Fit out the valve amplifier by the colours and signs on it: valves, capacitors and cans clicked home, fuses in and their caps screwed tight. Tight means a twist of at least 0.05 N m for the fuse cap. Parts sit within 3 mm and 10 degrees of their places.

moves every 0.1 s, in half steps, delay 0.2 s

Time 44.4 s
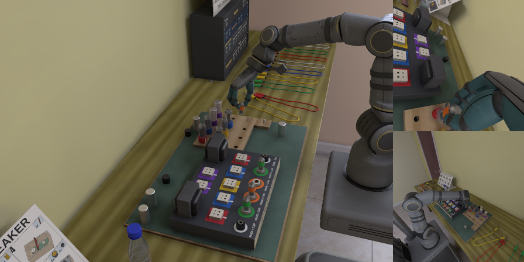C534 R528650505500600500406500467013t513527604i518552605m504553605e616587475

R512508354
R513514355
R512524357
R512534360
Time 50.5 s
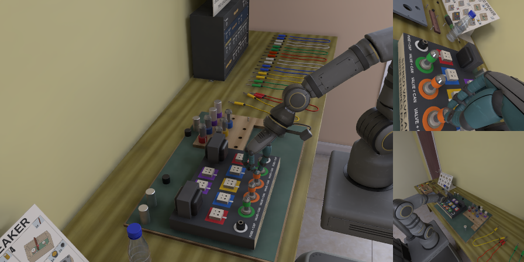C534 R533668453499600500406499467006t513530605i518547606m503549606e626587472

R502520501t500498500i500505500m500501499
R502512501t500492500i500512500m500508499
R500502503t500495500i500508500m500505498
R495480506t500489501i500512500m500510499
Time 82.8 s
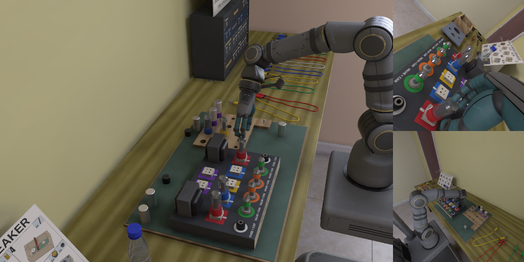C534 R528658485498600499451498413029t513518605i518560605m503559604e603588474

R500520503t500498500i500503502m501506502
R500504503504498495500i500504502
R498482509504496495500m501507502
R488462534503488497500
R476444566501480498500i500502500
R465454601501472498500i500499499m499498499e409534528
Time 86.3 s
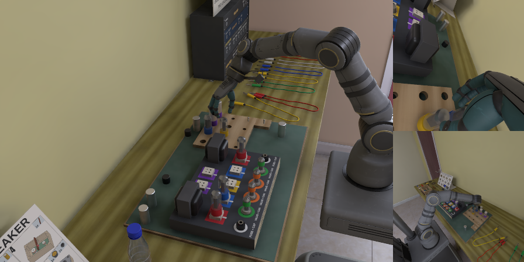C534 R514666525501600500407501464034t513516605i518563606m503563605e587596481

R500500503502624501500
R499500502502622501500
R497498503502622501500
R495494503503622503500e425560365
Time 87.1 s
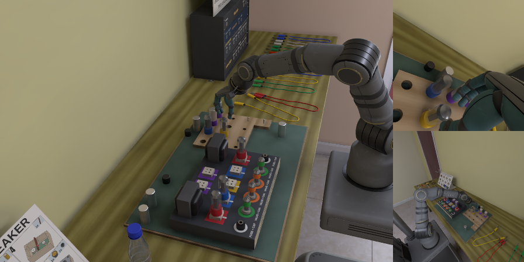C534 R515667525501600498449502586034t513516605i518563606m503563605e582601450

R496536505t500503500i500496500m500497500
R499540502t500505500i500494500m500495500
R500538503t500505500i500494500m500495500
R500528503t500505500i500494500m500495500
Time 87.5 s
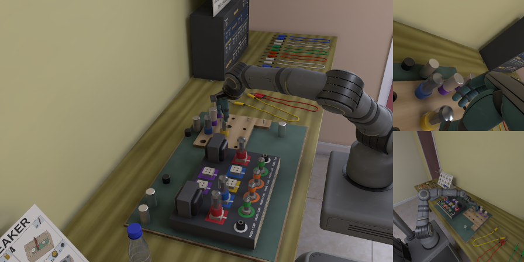C534 R514670526500600499474501597033t513517605i518562606m503563605e576608445

Rt500500499i500494500m500495500
Ri500499500m500494500
Rm500494500
Rt500501500i500497499m500500499
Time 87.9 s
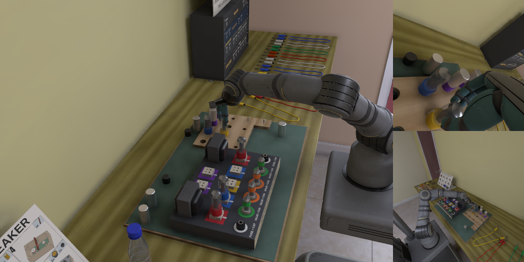C534 R514674526500600500475500597023t513521605i518556606m503557606e575610445

Rt500507499i500494498m500500499
Rt501511498i500491498m500499499
Rt501509499i500494499
hold
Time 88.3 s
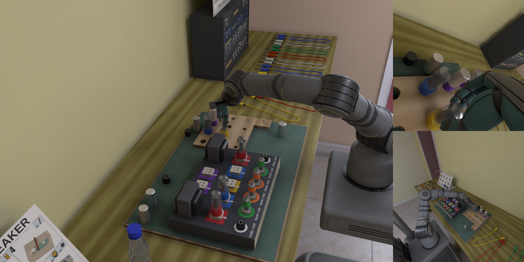C534 R514675526500600500475500597022t513519604i518554605m503554605e575610445

hold
R500482500500496500500t501509498i499493498
R500462500500492500500t501510498m501497499
R497442497500478500500t501508498
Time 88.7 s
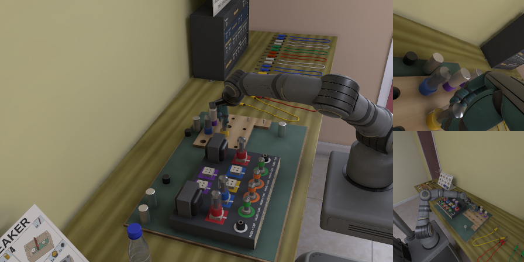C534 R514674526500600500475500597021t513521604i518554606m503555605e575610445

R495434493500464500500t501507498i499494498m500498499
R492432488500454500500t501508498
R488434480500450500500t501509498i500493498m500497499
R483438473499448502500t501511498
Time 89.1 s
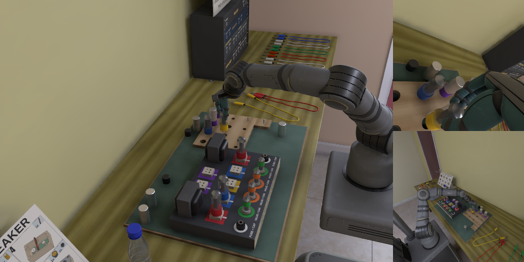C534 R513665525500600500460500592021t512520604i518554606m503554605e581603448

R480442468499448502500i500492498
R477446462499446502500
R475450458500446500500
R471454453500446500500
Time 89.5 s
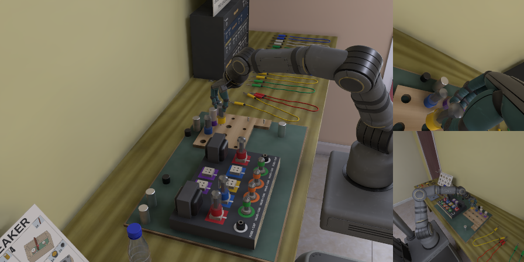C534 R511657521500600499439500579021t513521604i518554606m503554605e587597452

R471458450500448500500
R471462447500448500500
R472466446499448502500
R475470443499448502500
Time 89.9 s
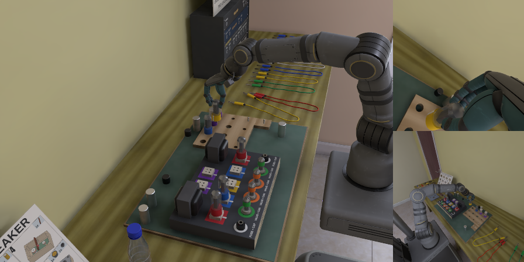C534 R506649512500600500417500556021t512521604i518553606m503554605e595592459

R476472441499446502500
R479476438500446500500
R480480437500446500500
R484484435500448500500
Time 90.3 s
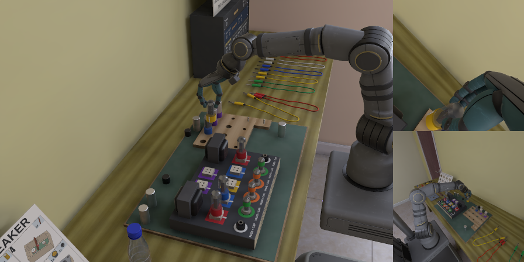C534 R502645503500600500404500530021t512521604i518553606m503554605e598590463

R488488433499448502500
R492492431499448502500
R498496431499448502500
R502498432500446500500t502511497
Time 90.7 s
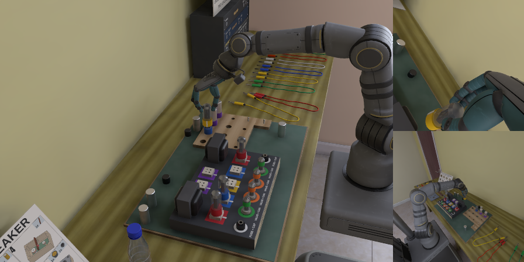C534 R500643494500600500400500505021t512521604i518553606m503554605e598590465

R508500431500446500500
R512502432500446500500
R516506433498448499500
R521508434498448499500
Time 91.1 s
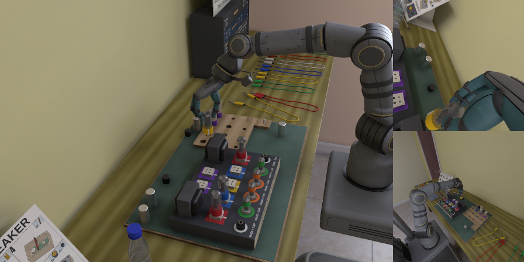C534 R500643483500600500403500476020t513521604i518554606m503554605e599590466

R524512437498448499500
R527514436499448502500
R528516438499448502500
R531518440500446500500
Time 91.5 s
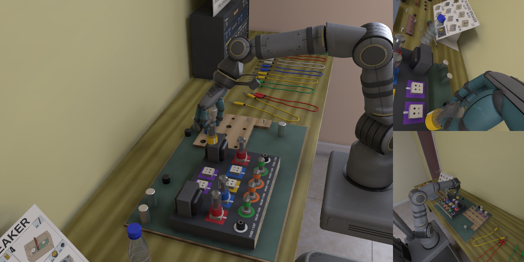C534 R504644472500600500413500450020t513521604i518554606m503554605e599589466

R532520443498446499500
R532524446498446499500
R531528447498448499500e489504488
R531534450500448500500e484506484
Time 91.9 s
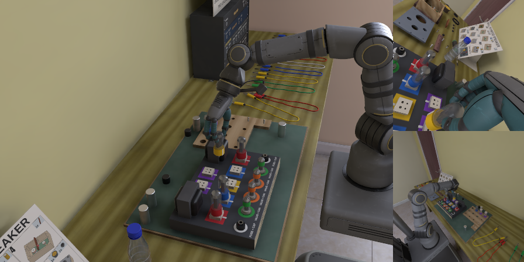C534 R508647462500600500431500427020t513521604i518554606m503554605e600589466

R530542455500448500500
R524548465500450500500
R516550477498454499500
R507538488498468499500
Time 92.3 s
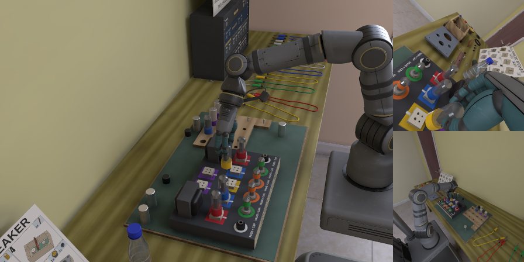C534 R513653454500600500455500411020t513521604i518554606m503554605e598590464

hold
hold
hold
hold
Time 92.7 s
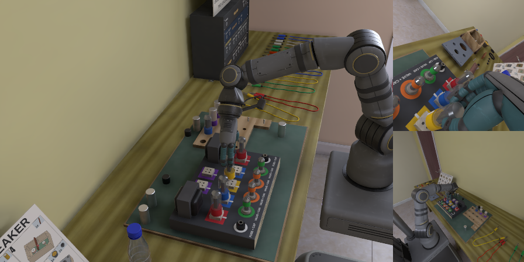C534 R515659452500600500471500404020t513521604i518554606m503554605e593592463

R500506503
R500512503499500502500
R502518501
R502520501t502510498i499491497
R500520500
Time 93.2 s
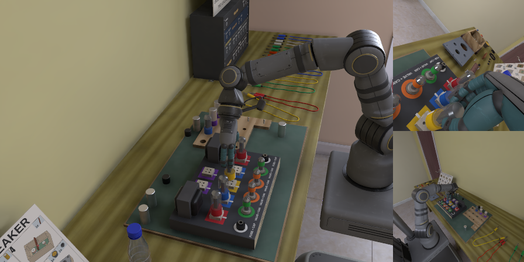C534 R515660452500600500471500404020t513521604i518554606m503554605e593592462

R499518502
R499514502
hold
hold
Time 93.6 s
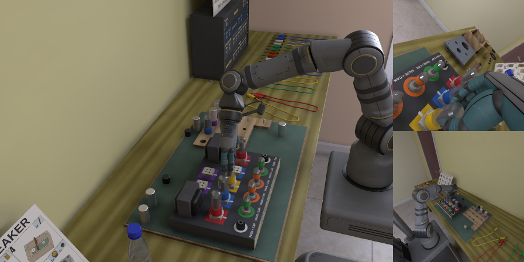C534 R515663452500600499471499404021t513520604i518553606m503554605e592593462

hold
R500500503t501506499i499496499m500499500
Rt500499500i500500501m500500501
R500498503i500501500m500501500
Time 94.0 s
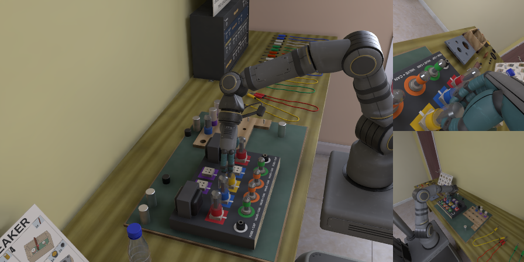C534 R515664452500600499471499404020t513520604i518553606m503554605e592593462

Rt500498500i500501500m500502500
R500496503t500498500i500502499m500503499
R499488502t500497500i500503500m500503500
R500468500t500497500i500503500m500503500
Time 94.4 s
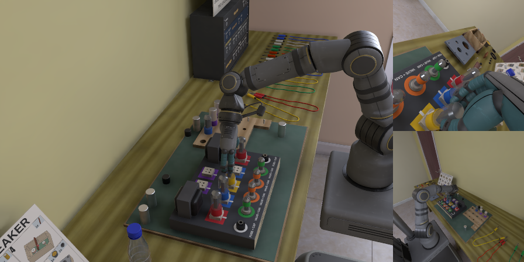C534 R515664452500600499471499404024t513518604i518555606m503555605e592593462

R502450504503500500500t500499500i500502500
R508454522t500501500i500504500m500503500
R514472540
R514496540i500502500
